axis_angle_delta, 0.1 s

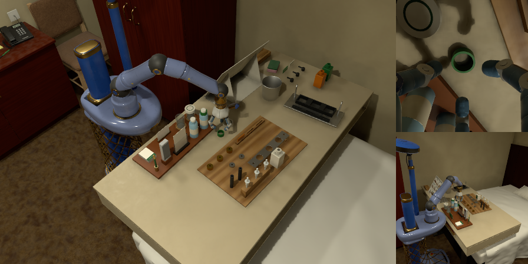R 533 253 944, -1 0 -100, 48 -88 -1, 53, tips 0 -34 147, 30 17 147, -30 18 146. Base. Camera 1343 -759 2332, -47 48 -74, 75 66 -5

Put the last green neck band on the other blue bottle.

position: 0.1 -0.1 -2.9; rotation: 0.28 -0.96 0.00 0.5; gripper: 5.3; thumb: 0.0 -0.1 0.0; index: 0.0 -0.1 0.0; middle: 0.0 0.0 0.0
base: 0.0 0.0 0.0
